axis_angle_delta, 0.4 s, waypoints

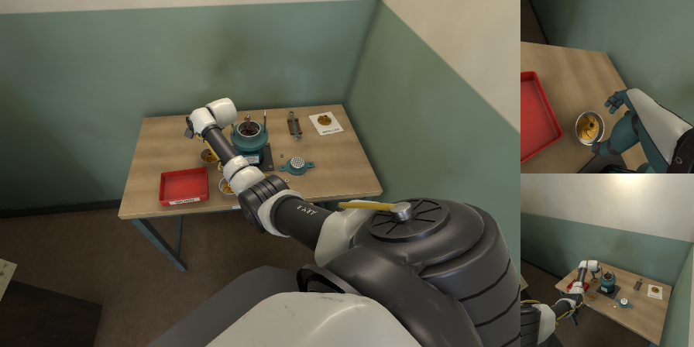R 650 -251 92, 1 0 -100, 100 9 1, 69, tips 15 2 124, 24 90 125, 6 82 125, -10 40 66, -21 39 60. Base. Head -36 54. Camera 55 -47 732, 47 -35 -81, -59 -81 0

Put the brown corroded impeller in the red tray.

position: -0.6 -0.9 8.9; rotation: 0.01 0.16 0.99 1.6; gripper: 5.8; thumb: 0.0 0.8 0.1; index: 0.0 -0.4 0.1; middle: 0.0 -0.9 0.0; ring: 0.0 0.0 0.0; little: 0.1 0.0 0.0
base: 0.0 0.0 0.0
